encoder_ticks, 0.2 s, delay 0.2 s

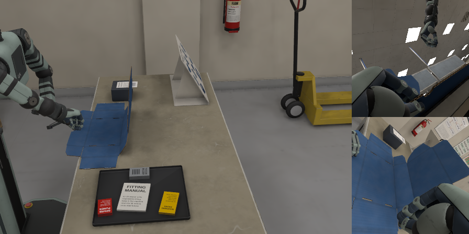R joints 166 53 -23 134 -8 -9 -94, 373 -251 179, 10 13 -99, 61 78 16, 0, tips 12 37 103, 19 42 105, 3 41 105, -10 42 102. L joints 10 41 92 96 -46 -33 -143, 317 15 14, 53 -75 -41, -29 30 -91, 0, tips 14 -33 104, 18 -44 106, 5 -44 104, -12 -41 103. Torso joints 828. Base. Camera 673 -1579 975, 7 86 -50, 100 -9 -1
3938,2647,1788,3578,1954,1950,978,0,12,37,103,19,42,105,3,41,105,-10,42,102,2167,2518,3090,3138,1521,1677,426,0,14,-33,104,18,-44,106,5,-44,104,-12,-41,103,828,0,0,2048

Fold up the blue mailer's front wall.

3938,2647,1788,3578,1954,1950,978,0,12,37,103,18,41,105,3,41,106,-10,43,102,2198,2603,3106,3310,1637,1899,513,0,18,-70,79,15,-18,91,4,-35,99,-8,-33,98,828,0,0,2048
